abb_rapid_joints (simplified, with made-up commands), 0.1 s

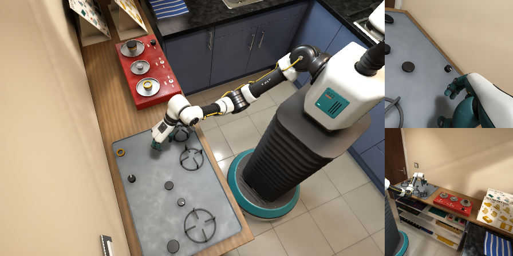R joints 33 21 88 21 -84 0, 581 -368 1026, 0 0 -100, 100 -1 0, 42, tips 15 18 124, 23 75 125, 7 75 125, -10 40 66, -22 39 60. Torso joints 442. Base. Camera 761 59 1975, -30 -38 -87, -78 63 0
MoveAbsJ [32.6,21.4,88.3,20.9,-83.7,-0.3], v10, fine, tool0;
g_MoveTo 42.0;
Set_thumb [14.9,18.1,124.1];
Set_index [23.4,75.2,125.3];
Set_middle [6.6,75.1,125.2];
Set_ring [-9.9,39.8,65.9];
Set_little [-21.6,38.8,59.8];
Set_torso [442.5];
Set_base [0.0,0.0,0.0];

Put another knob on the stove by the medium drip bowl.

MoveAbsJ [35.2,13.7,85.5,15.0,-83.6,-3.3], v400, fine, tool0;
g_MoveTo 42.5;
Set_thumb [14.6,17.9,124.5];
Set_index [23.5,75.0,125.3];
Set_middle [6.6,74.6,124.8];
Set_ring [-10.0,40.4,66.2];
Set_little [-21.0,38.8,59.7];
